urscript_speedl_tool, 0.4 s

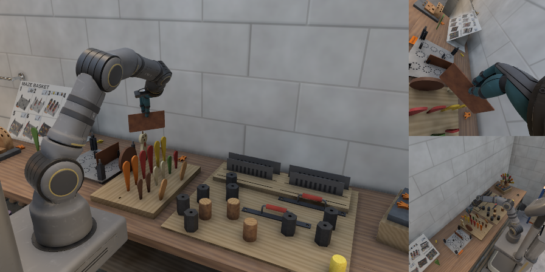R -213 392 1185, -3 99 12, -49 -12 86, 0, tips 13 35 105, 18 46 105, 4 45 106. Base. Camera 657, 0 38 93, 100 -1 0

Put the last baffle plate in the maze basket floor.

speedl(in_tool([0.156, 0.152, 0.087, -0.01, 0.06, -0.56]), a=5)
rq_move(255)
set_thumb([0.000, 0.000, 0.000])
set_index([0.000, 0.000, 0.000])
set_middle([0.000, 0.000, 0.000])
set_base([0.000, 0.000, 0.000])
